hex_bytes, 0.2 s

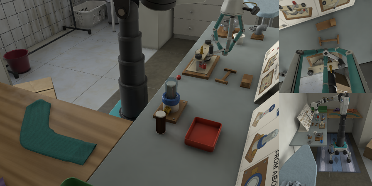R 318 452 945, -2 100 1, -96 -1 -29, 16, tips 0 -13 198, 13 8 199, -13 8 199. Base. Camera 1377, -3 56 83, 100 5 0

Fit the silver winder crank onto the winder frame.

70F96273F7DA7EFB5FFDD800800800800800800800800800800800800
